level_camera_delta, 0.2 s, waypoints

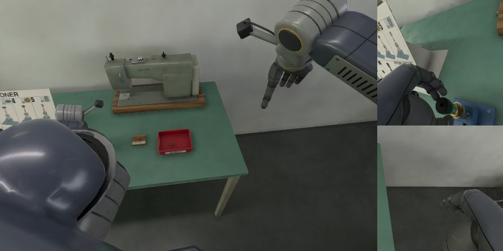R 226 306 382, 0 100 0, 58 0 82, 96, tips 15 -12 123, 21 106 124, 4 106 125, -13 107 122, -28 104 102. L -446 610 475, 1 100 0, 76 0 -65, 32, tips 15 -24 124, 24 -70 126, 6 -70 125, -10 -41 65, -22 -40 58. Camera 749, 0 76 65, 100 0 0

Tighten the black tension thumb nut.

R500500500500500500500 L500501500499445501501t500500500i500500500m501499501r500500501l501500501
